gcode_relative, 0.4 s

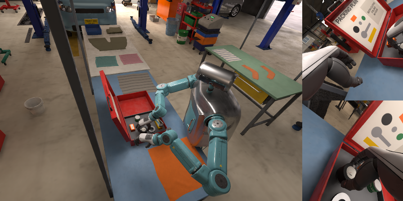R 500 97 97, 2 -1 -100, 99 12 2, 46, tips 16 12 124, 21 73 125, 4 73 125. L 501 290 218, 17 -5 -98, -95 25 -18, 38, tips 15 -20 125, 21 -73 126, 4 -73 125. Base. Camera 516 757 1030, -5 -73 -68, -100 -1 9

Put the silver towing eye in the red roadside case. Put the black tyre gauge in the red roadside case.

T1 G91 G1 X3.4 Y0.7 Z-6.9 A-4.0 B-6.9 C0.4 S31.4
T2 G91 G1 X0.0 Y0.0 Z0.0 A0.0 B0.0 C0.0 S38.9
